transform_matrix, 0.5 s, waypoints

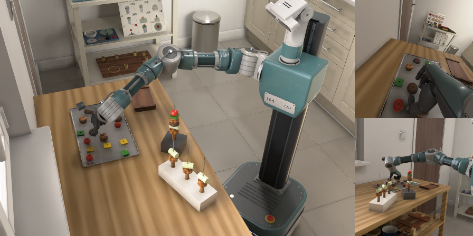R 625 -525 801, 26 -28 -93, -67 -74 4, 28, tips 16 17 107, 16 77 107, 6 44 74, -10 40 66, -22 39 60. Base. Camera 1335 469 1820, -61 -48 -63, -63 78 2
matrix: 0.698 -0.669 0.255 0.625 -0.611 -0.742 -0.276 -0.525 0.374 0.037 -0.927 0.801; gripper: 0.028; thumb: 0.016 0.017 0.107; index: 0.016 0.077 0.107; middle: 0.006 0.044 0.074; ring: -0.010 0.040 0.066; little: -0.022 0.039 0.060
base: 0.000 0.000 0.000

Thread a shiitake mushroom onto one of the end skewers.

matrix: 0.698 -0.669 0.255 0.617 -0.611 -0.742 -0.276 -0.536 0.374 0.037 -0.927 0.766; index: 0.015 0.077 0.108; middle: 0.005 0.044 0.074; little: -0.021 0.040 0.059
